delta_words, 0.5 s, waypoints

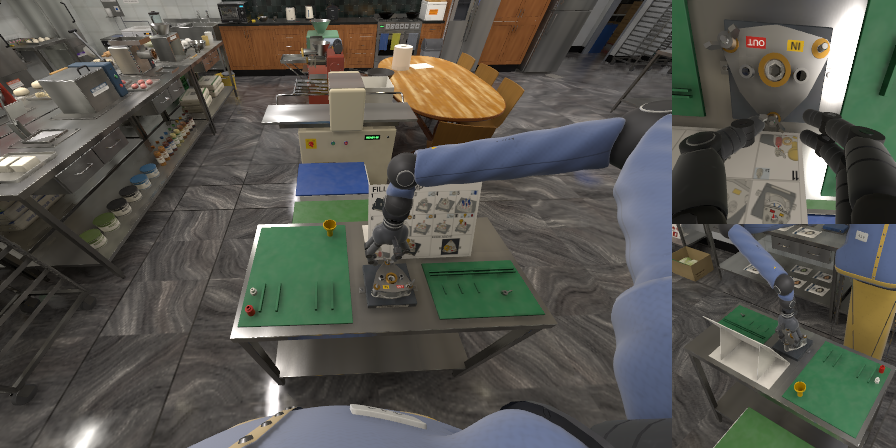R 169 706 492, 0 100 0, -100 0 -4, 49, tips 0 -38 177, 15 34 178, -15 33 178. Base. Camera 809, 0 73 68, 100 0 0

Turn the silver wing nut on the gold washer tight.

R left 4 near 12 tipaway 0 close 13t500502499i500500500m500500500 B500501500
